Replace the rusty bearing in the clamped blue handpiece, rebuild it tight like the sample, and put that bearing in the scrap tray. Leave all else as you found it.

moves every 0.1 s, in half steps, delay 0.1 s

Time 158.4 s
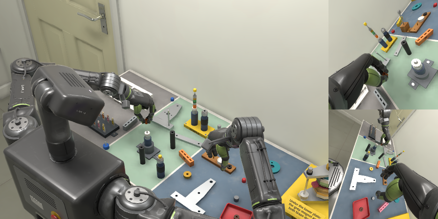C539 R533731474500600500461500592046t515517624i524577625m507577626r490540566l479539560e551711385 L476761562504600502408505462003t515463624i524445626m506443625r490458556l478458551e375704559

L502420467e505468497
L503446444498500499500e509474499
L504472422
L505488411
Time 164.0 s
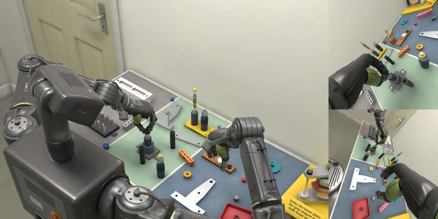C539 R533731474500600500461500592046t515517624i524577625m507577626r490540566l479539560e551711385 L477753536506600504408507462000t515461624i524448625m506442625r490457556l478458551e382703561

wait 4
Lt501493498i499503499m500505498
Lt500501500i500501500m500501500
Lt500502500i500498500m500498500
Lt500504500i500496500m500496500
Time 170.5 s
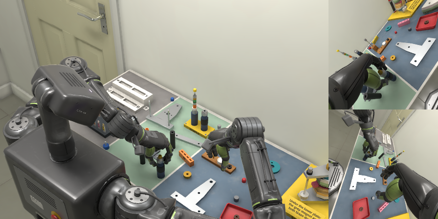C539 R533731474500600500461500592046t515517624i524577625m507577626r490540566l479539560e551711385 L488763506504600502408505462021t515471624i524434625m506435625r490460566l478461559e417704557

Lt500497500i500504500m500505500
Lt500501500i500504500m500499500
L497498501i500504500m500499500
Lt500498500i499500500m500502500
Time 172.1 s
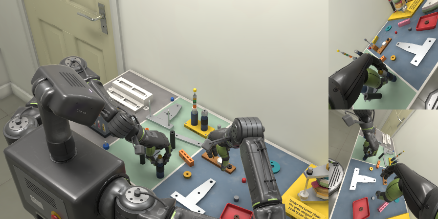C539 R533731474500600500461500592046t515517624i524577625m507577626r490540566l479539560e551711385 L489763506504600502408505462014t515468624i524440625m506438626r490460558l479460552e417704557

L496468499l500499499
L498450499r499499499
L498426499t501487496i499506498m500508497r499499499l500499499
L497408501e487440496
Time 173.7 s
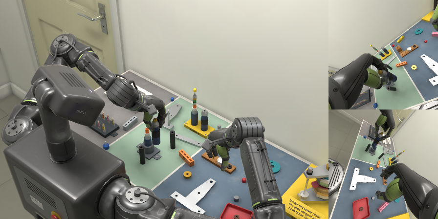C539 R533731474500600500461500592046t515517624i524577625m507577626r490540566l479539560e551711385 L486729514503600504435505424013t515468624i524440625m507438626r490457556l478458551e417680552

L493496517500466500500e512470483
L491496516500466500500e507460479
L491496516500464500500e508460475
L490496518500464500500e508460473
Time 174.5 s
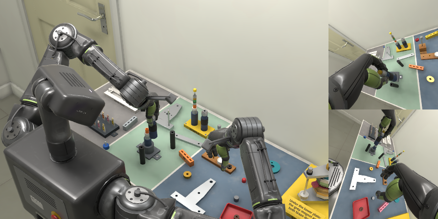C539 R533731474500600500461500592046t515517624i524577625m507577626r490540566l479539560e551711385 L483729522501600505486505401013t515468624i524440625m507438626r490457556l478458551e421664542

L490498518499464502500e511480478
L490498518499466502500
L492498518500466500500
L492496518500464500500
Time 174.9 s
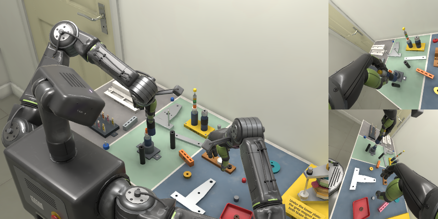C539 R533731474500600500461500592046t515517624i524577625m507577626r490540566l479539560e551711385 L482729525499600504510505401013t515468624i524440625m507438626r490457556l478458551e422662539

L491498516500464500500e513490485
L490498518500464500500e511480478
L490496518502466501500e512488483
L490498518500466500500m499509496e511500493
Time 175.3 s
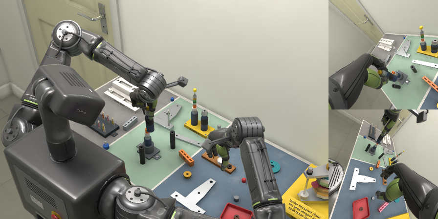C539 R533731474500600500461500592046t515517624i524577625m507577626r490540566l479539560e551711385 L481729529498600504536505407013t515468624i524440625m507438626r490457556l478458551e425660536

L490498518500464500500e509504497
L490498518500464500500e512496489
L491498514500466500500e514488481
L493498510500466500500e513494485
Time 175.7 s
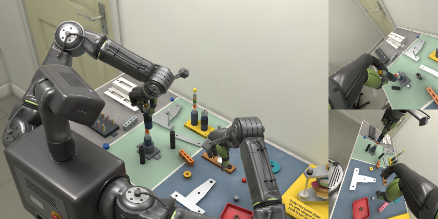C539 R533731474500600500461500592046t515517624i524577625m507577626r490540566l479539560e551711385 L479729534497600504562505422013t515468624i524440625m506439625r490457556l478458551e427659533

L493502510500470500500e512504495
L491508514500476500500
L494514513500486500500
L494518506
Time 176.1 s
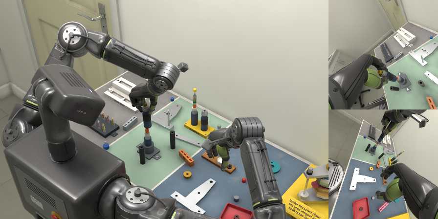C539 R533731474500600500461500592046t515517624i524577625m507577626r490540566l479539560e551711385 L478731536496600503574505433013t515468624i524440625m506439625r490457556l478458551e429660533

L495510503
hold
L498498499
hold
hold
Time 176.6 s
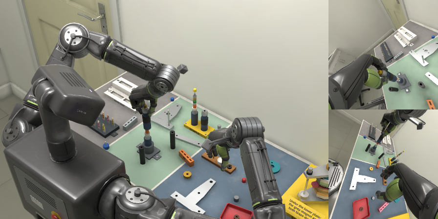C539 R533731474500600500461500592046t515517624i524577625m507577626r490540566l479539560e551711385 L478733536496600503575505434013t515468624i524440625m506439625r490457556l478458551e429661534

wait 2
L496502501
L494508505502500501500
L494516505501500503500
L495522503
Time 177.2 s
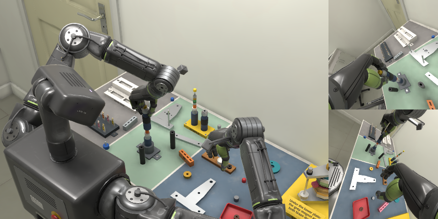C539 R533731474500600500461500592046t515517624i524577625m507577626r490540566l479539560e551711385 L478734537496600504575506434013t515468624i524440625m506439625r490457556l478458551e430662535

L497520501
L497514501
L496506499
L496500499
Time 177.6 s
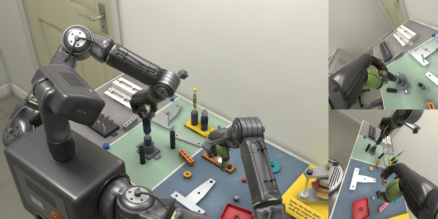C539 R533731474499600500461500592046t515517624i524577625m507577626r490540566l479539560e551711385 L478738538495600504575506434013t515468624i524440625m506439625r490457556l478458551e431664535

hold
hold
L498500499
L498504499
L498508499
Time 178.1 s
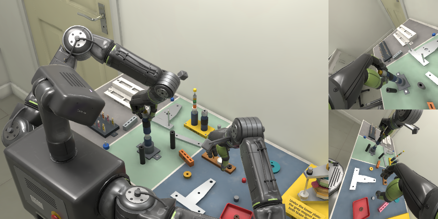C539 R533731474500600500461500592046t515517624i524577625m507577626r490540566l479539560e551711385 L478739537495600504575506434013t515468624i524440625m506439625r490457556l478458551e431664535

L496508501
L496508501
L498508499
L498508499
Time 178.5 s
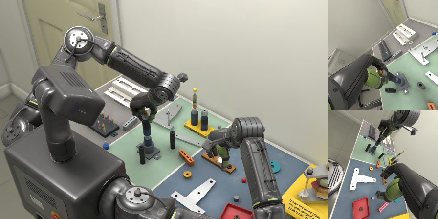C539 R533731474500600500461500592046t515517624i524577625m507577626r490540566l479539560e551711385 L477741538495600504575506434013t515468624i524440625m506439625r490457556l478458551e431665536

L498508499
L498498499
hold
hold
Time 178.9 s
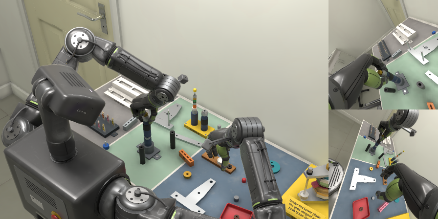C539 R533731474500600500461500592046t515517624i524577625m507577626r490540566l479539560e551711385 L478742537495600504575506434013t515468624i524440625m506439625r490457556l478458551e432666536

hold
hold
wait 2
L496498499500508500500
L496500499500518500500
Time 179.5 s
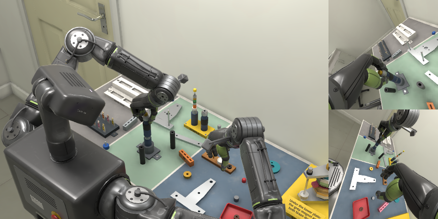C539 R533731474500600500461500592046t515517624i524577625m507577626r490540566l479539560e551711385 L478742537495600504574506433013t515468624i524440625m506439625r490457556l478458551e432666536

L496502499501532498500
L496502501501546498500
L496502501500552500500
L496502499500552500500
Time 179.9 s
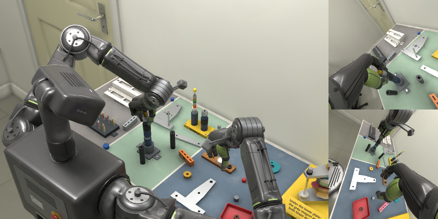C539 R533731474499600500461500592046t515517624i524577625m507577626r490540566l479539560e551711385 L478743538496600505553506416013t515468624i524440625m506439625r490457556l478458551e429664537

L497502497501548498500
L497504497501544498500
L497502497500542500500
L497500497500540500500
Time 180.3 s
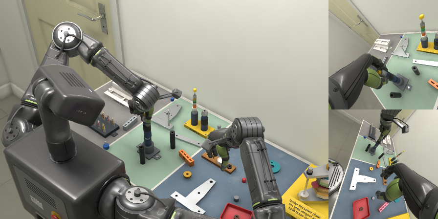C539 R533731474500600500461500592046t515517624i524577625m507577626r490540566l479539560e551711385 L478744537499600506521506402013t516468624i524441625m506439625r490457556l478458551e423663540

L496502499500542500500
L496502499501548498500
L497500497501550498500
L497500497500552500500
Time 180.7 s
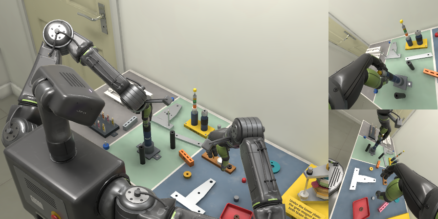C539 R533731474499600500461500592046t515517624i524577625m507577626r490540566l479539560e551711385 L478744537501600507487507401013t516468624i524441625m506439625r490457556l478458551e415663543

L497502497500564500500
L496502499498582499500
L496502499498592499500
L494502500501594498500t499487497
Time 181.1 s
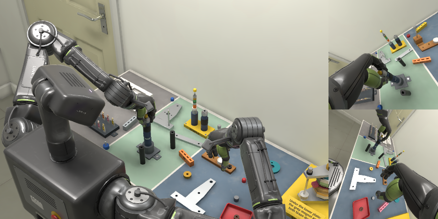C539 R533731474499600500461500592046t515517624i524577625m507577626r490540566l479539560e551711385 L478744536503600505439506421013t516468624i524441625m506439625r490457556l478458551e401667549

L494502500501594498500
L495502503498594499500
L495500503499590497500
L497498503501574496500
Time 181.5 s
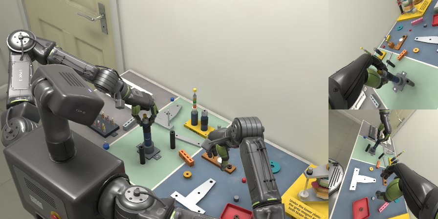C539 R533731474500600500461500592046t515517624i524577625m507577626r490540566l479539560e551711384 L477745536505600501402505479013t515468625i524441625m506439625r490457556l478458551e381676554

L497498503501560498500
L497500503501554498500
L495502503501556498500
L496504501502572501500
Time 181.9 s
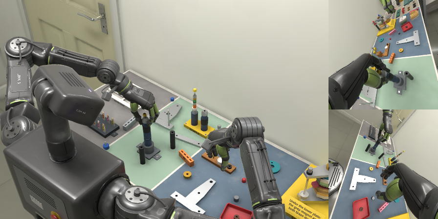C539 R533731474500600500461500592046t515517624i524577625m507577626r490540566l479539560e551711384 L477745537506600498405507529013t515467625i524440625m506438626r490457556l478458551e377686557

L493504502502588501500
L493504502500594500500
L494504500500596500500
L494504500500586500500
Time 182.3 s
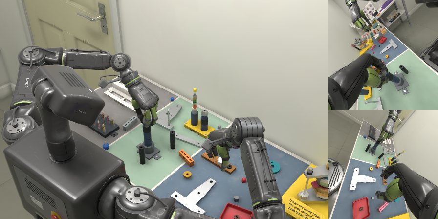C539 R533731474500600500461500592046t515517624i524577625m507577626r490540566l479539560e551711384 L477745537504600495436507577013t515467624i524440625m506438626r490457556l478458551e384695560

L494504500500568500500
L494504498502556501500
L496504501501554503500
L496504501501566503500
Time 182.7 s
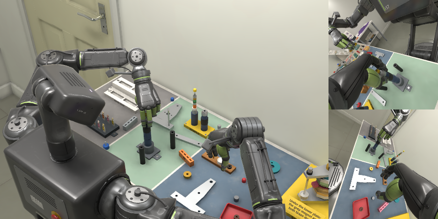C539 R533731474500600500461500592046t515517624i524577625m507577626r490540566l479539560e551711384 L477745537503600493480507598013t514467624i524441625m506438626r490457556l478458551e398699561

L496504501502582501500
L496504501502584501500
L496504501503572503500
L496504499503548503500
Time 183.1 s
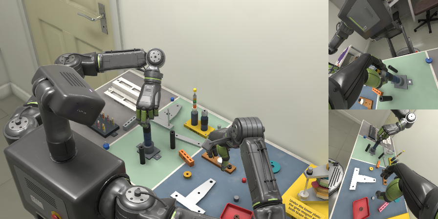C539 R533731474500600500461500592046t515517624i524577625m507577626r490540566l479539560e551711384 L477745537499600493540507591013t514468625i524441625m506438625r490457556l478458551e417702557

L494504498503522503500t502487496i499504499
L494504500
hold
hold
L496496501500500500500
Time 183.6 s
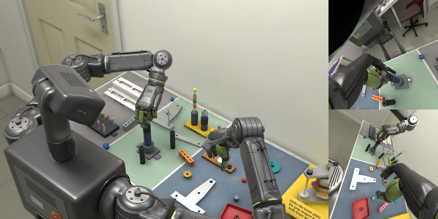C539 R533731474500600500461500592046t515517624i524577625m507577626r490540566l479539560e551711384 L477745537498600493549507587013t514468624i524441625m506439625r490457556l478458551e420702556

L496496501502500501500
L494494500
L494490500
hold
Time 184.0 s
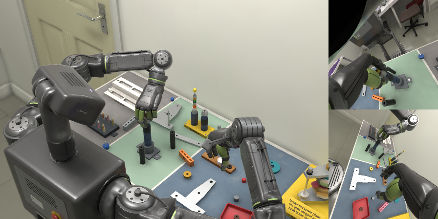C539 R533731474499600500461500592046t515517624i524577625m507577626r490540566l479539560e551711384 L477745537498600493549507587013t515468625i524441625m506439625r490457556l478458551e420702556

hold
L496498499500500500500
hold
hold
hold
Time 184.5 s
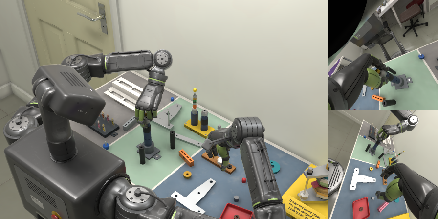C539 R533731474500600500461500592046t515517624i524577625m507577626r490540566l479539560e551711384 L477745537498600493549508587013t515469625i524441625m506439625r490457556l478458551e420702556

L498498499500500500500
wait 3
L496496499t502486496i499503499
L494494500504496501500t501493498i500502499m500504498
L494492500506492502500t500501500i500499500m500499500
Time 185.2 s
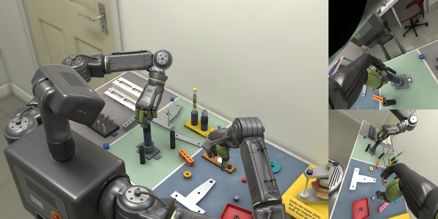C539 R533731474499600500461500592046t515517624i524577625m507577626r490540566l479539560e551711384 L477745537498600493548507587013t515468625i524441625m506439625r490457556l478458551e420702556

L494492500506486500500t500502500i500498500m500498500
L494494500504474499500t500504500i500496500m500496500
L496496499504452499500t500509499i500489500m500491499r500502502l500501502
L496498499504430501500m500491499r500501504l500501503e441494515
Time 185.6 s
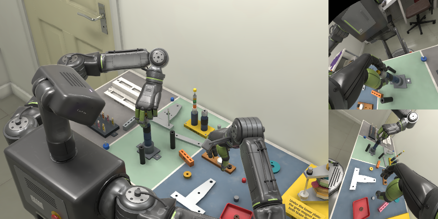C539 R533731474500600500461500592046t515517624i524577625m507577626r490540566l479539560e551711384 L477744537498600497534504594020t515472625i524438625m506435626r490457556l478458551e417701557

L496498499504410501500t500504500m500495500r500502507l501502506
L496498499504398499500l501501504e402494513
L497498497503392499500m500501500r500500504l500500503e400486506
L499498497503392499500r500500502l500500502
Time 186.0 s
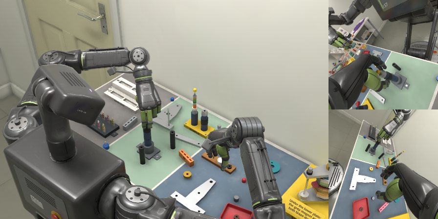C539 R533731474499600500461500592046t515517624i524577625m507577626r490540566l479539560e551710384 L476744537499600500467500594034t515478624i524429625m506428625r490459563l478460556e400700561

L499498497501398498500r500500502
L499498496501404498500e433460487
L499498496501412498500r500500502l501500501
L501496496499420497500r500501501e469450484
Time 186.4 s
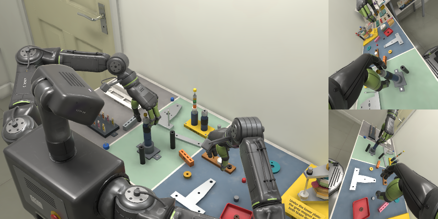C539 R533731474500600500461500592046t515517624i524577625m507577626r490540566l479539560e551711384 L477744537499600500412499547033t515478624i524429625m506429625r490459565l478460558e383694560

L501498496498424499500
L499498497498426499500l500501501
L499498497500426500500e517454486
L501498498500424500500
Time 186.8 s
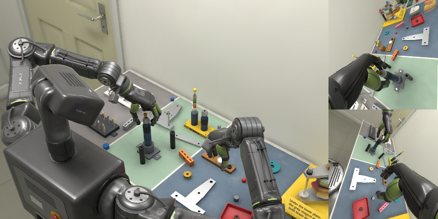C539 R533731474500600500461500592046t515517624i524577625m507577626r490540566l479539560e551711385 L477744536500600500400500492033t515478624i524429625m506429625r490460566l479461559e379684557

L501498498499416502500
L503496499497410501500e568460490
L502496501500404500500
L502498501500396500500e604458476
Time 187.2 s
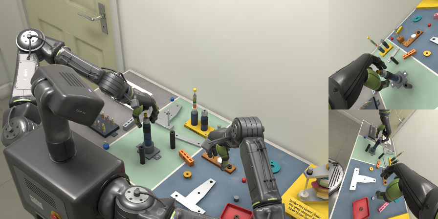C539 R533731474500600500461500592046t515517624i524577625m507577626r490540566l479539560e551711385 L477744536500600499424499435033t515478624i524429625m506429625r490460566l478461560e389676554

L500498500500392500500
L499498502499390502500
L497500501499390502500e599488466
L498500499499390502500t500498500m500501500
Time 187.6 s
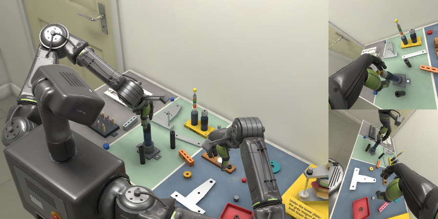C539 R533731474500600500461500592046t515517624i524577625m507577626r490540566l479539560e551710385 L478744537500600500493500400033t515478624i524429625m506429625r490460566l478461560e410669549

L498498499499398502500t500495500i500504500m500505500
L497498501497410501500t500495500e554512481
L497498501498430499500t500495500m500505500
L496500501500452500500t500495500i500504500m500505500
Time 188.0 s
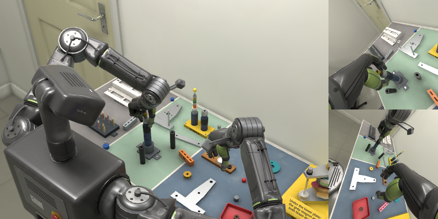C539 R533731474500600500461500592046t515517624i524577625m507577626r490540566l479539560e551711385 L478744537500600500560500420025t515473624i524432625m506433625r490460566l478461560e426670543

L496500501500470500500t500496500m500505500
L498498499500484500500t500496500i500504500m500505500
L498498499500500500500t500501500i500504500m500502500
L498498499500516500500m500500499
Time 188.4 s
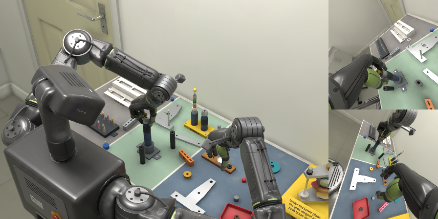C539 R533731474500600500461500592046t515517624i524577625m507577626r490540566l479539560e551710385 L478744537500600500575500433018t514470625i524437625m506437626r490460566l478461560e429671542

L498498499500538500500i500504500
L496498499500560500500t501496499i499500500m500502499
L497498497501580498500t501490498i499502499m500505499r500500499l500500499e459484510
L497498497501594498500t501485496i499505498m500507498r500500497l501500497
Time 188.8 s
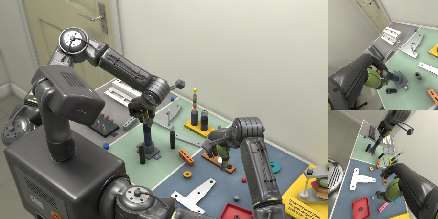C539 R533731474499600500461500592046t515517624i524577625m507577626r490540566l479539560e551710385 L478744537500600500548500412017t515470624i524438625m506437625r490460566l478461560e426670543

L497496497501602498500t501484495i499508497m500508497
L497496497501604498500r500500497l501499497e418502529
L496496499501604498500m499509497r500500497l501499497
L497496497500604500500
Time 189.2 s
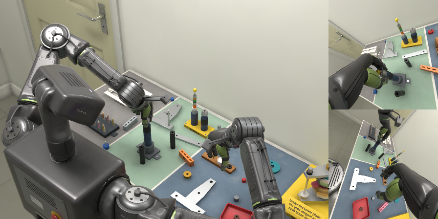C539 R533731474499600500461500592046t515517624i524577625m507577626r490540566l479539560e551711385 L478745537500600500475500403014t515467624i524438625m507438625r490460562l479461556e411669548

L497496497500604500500r500500497l500500498e395532526
L495496496501604498500
L494496498501596498500t500486496i499507498r500499497l500500498e415530511
L496496499501584498500e441518502
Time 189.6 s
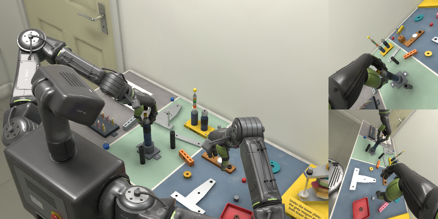C539 R533731474499600500461500592046t515517624i524577625m507577626r490540566l479539560e551711384 L477745536500600500415500448014t516467624i524439625m506438626r490460559l479460554e390676554

L496496499499578497500
L496496499498572499500m500509496r499499499l500499499
L496496499500570500500e487526508
L496496499500568500500
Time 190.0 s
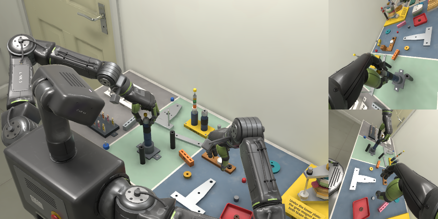C539 R533731474500600500461500592046t515517624i524577625m507577626r490540566l479539560e551711384 L477745537500600500400500502013t515467624i524439625m506438626r490459557l479460552e380681556

L496496499500572500500t499487496r500499499l500499499
L496496501500576500500e522542515
L496496501501582498500
L496496501501592498500
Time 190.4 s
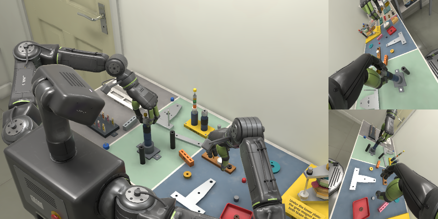C539 R533732474500600500461500592046t515517624i524577625m507577626r490540566l479539560e551711384 L477745537500600500415500553013t515467624i524439625m506438626r490458556l478458551e382689558

L496496501500602500500e574530511
L497496501500606500500
L497496501500606500500m500511495r500499499e594510496
L496496501503606499500
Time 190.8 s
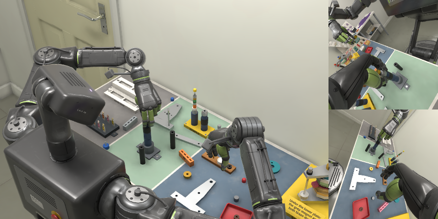C539 R533731474500600500461500592046t515517624i524577625m507577626r490540566l479539560e551711384 L477745537500600499474501597013t514467624i524439625m506438626r490458556l478458551e397696560

L496496501503600499500e593498483
L496496501500584500500
L496496499500562500500
L496496499502534501500
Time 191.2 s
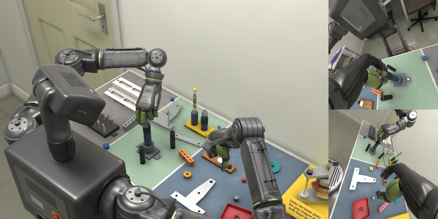C539 R533732474499600500461500592046t515517624i524577625m507577626r490540566l479539560e551711384 L477745537500600499541501591013t514468624i524440625m506438625r490457556l478458551e415697557

Lt501486495i499504498
hold
hold
L496496501500496500500t501490497i499503500m500507497
L494496500500492500500t500497499i500501500m500502499
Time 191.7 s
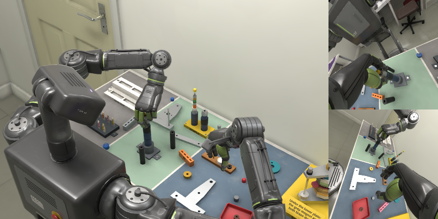C539 R533731474500600500461500592046t515517624i524577625m507577626r490540566l479539560e551711384 L477745537500600500549500587013t514468624i524440624m506439625r490457556l478458551e419697556

L494496500500482500500t500501500i500499500m500499500
L496496501500472500500t500503500i500497500m500497500
L496496499500450500500t501505500i500494500m500494500r500500501e459494510
L496496499500428500500t501509500i500489500m500491499r500501502l500501501
